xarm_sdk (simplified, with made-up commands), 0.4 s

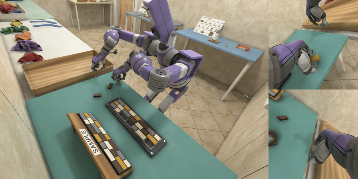R 517 -212 53, 0 0 -100, 100 1 0, 15, tips 17 26 106, 17 68 107, 7 44 74, -10 40 66. L 428 -68 27, 0 0 -100, -94 33 0, 8, tips 18 -30 107, 18 -62 108, 7 -43 64, -10 -42 57. Base. Camera 805 610 605, -47 -60 -64, -83 54 10
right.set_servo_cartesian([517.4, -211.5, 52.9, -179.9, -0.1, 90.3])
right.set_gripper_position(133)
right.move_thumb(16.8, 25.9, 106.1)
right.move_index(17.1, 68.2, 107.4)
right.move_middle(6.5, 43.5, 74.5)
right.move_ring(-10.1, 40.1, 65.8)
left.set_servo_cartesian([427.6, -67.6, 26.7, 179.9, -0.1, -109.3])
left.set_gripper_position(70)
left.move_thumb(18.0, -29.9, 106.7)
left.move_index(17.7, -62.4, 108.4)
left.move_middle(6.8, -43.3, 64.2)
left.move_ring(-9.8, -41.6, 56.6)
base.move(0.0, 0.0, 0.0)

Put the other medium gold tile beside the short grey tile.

right.set_servo_cartesian([517.4, -211.4, 52.9, -179.9, 0.0, 90.3])
right.set_gripper_position(138)
right.move_thumb(16.7, 25.8, 106.0)
right.move_index(17.0, 68.2, 107.4)
right.move_middle(6.6, 43.6, 73.7)
right.move_ring(-10.1, 40.0, 65.0)
left.set_servo_cartesian([457.3, 18.7, 53.6, 178.4, -0.2, -102.8])
left.set_gripper_position(0)
left.move_thumb(18.1, -33.9, 103.6)
left.move_index(18.7, -55.4, 104.4)
left.move_middle(6.8, -44.2, 62.7)
left.move_ring(-9.7, -41.6, 56.5)
base.move(0.1, 0.1, 0.0)
